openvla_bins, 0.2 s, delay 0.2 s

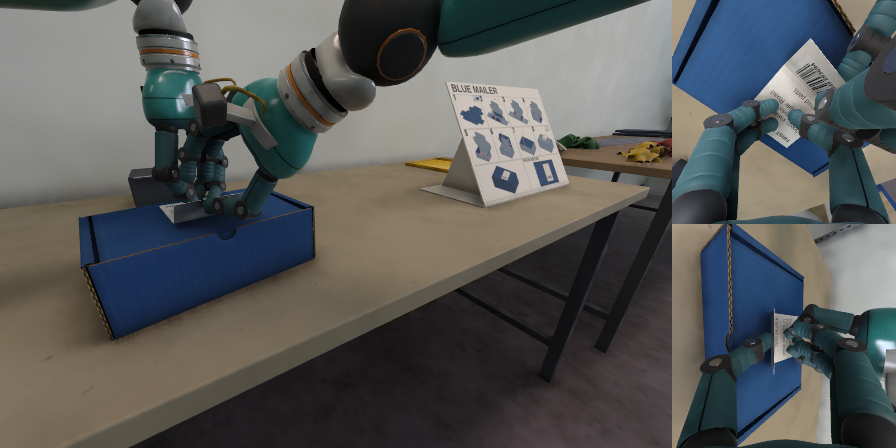R -144 -42 308, -78 41 48, -43 -90 7, 22, tips 0 -20 145, 12 19 147, -12 19 147. L -183 -36 365, 0 93 37, -15 36 -92, 10, tips 0 13 143, 12 -14 145, -12 -13 144. Base. Head 0 22. Camera 978, 0 -93 -37

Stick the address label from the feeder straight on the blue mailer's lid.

131 129 125 128 128 128 44 128 128 128 128 128 128 128 128 128 128 128 128 128 128 128 31 128 130 128 128 127 128 128 126 128 128 128 128 128 128
